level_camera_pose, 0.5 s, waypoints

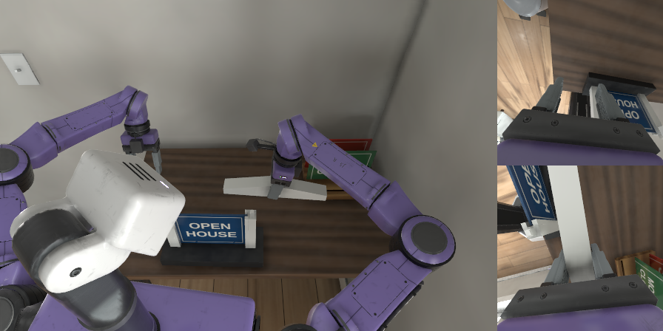R 63 726 561, -19 98 2, 9 0 100, 40. L -311 758 656, 4 94 -34, 100 -4 1, 60. Base. Camera 939, -1 75 66, 100 1 0
R516682390481598502509500600040 L422690414504594466600496501060 B500500500

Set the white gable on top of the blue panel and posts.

R482671377480598501504500600000
